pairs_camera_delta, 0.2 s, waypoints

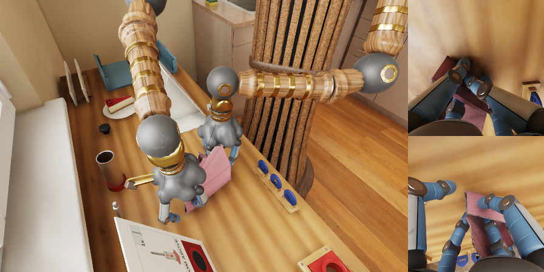R -43 172 683, 15 61 78, 53 -71 46, 73, tips 0 -60 179, 17 1 179, -1 33 190, -20 3 181. L 46 84 804, 0 78 63, 51 -54 67, 0, tips 0 -17 169, 25 -6 188, -1 -35 191, -31 -4 189. Base. Camera 646, -4 -72 -69

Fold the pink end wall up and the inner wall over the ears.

R: position x=+0 y=+1 z=+0 grip=-1 thumb thumb_x=+0 thumb_y=+0 thumb_z=+0 index index_x=-5 index_y=+0 index_z=-2 middle middle_x=+0 middle_y=+0 middle_z=+0 ring ring_x=+6 ring_y=-1 ring_z=-3 | L: position x=+1 y=+2 z=+3 rotation rx=+0.1 ry=+0.0 rz=+0.0 thumb thumb_x=+0 thumb_y=-35 thumb_z=-39 index index_x=+7 index_y=+0 index_z=+1 middle middle_x=+1 middle_y=+28 middle_z=-10 ring ring_x=+0 ring_y=+0 ring_z=+0 | base forward=+0 left=+0 turn_left=+0.0
